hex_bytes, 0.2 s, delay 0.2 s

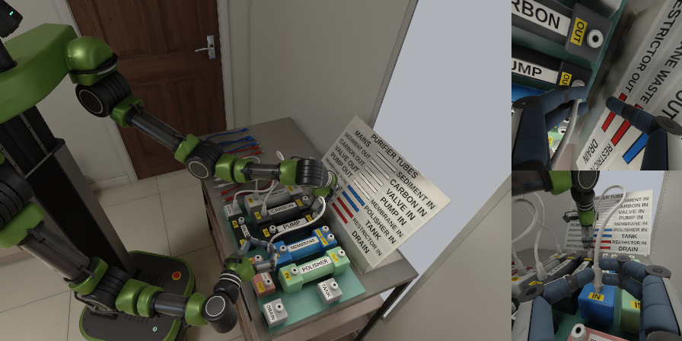R 53 754 462, 80 -2 61, 60 -6 -79, 5, tips 0 -11 126, 12 11 131, -12 12 131. L 238 792 642, 12 99 6, 78 -13 61, 22, tips 0 20 130, 12 -19 132, -12 -18 130. Base. Camera 1757, 1 70 72, 100 -1 0

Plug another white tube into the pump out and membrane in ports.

800800800800800800FFF8008008008008008008008008008018177AF8008008009A48008708018007747F28007677E5800800800
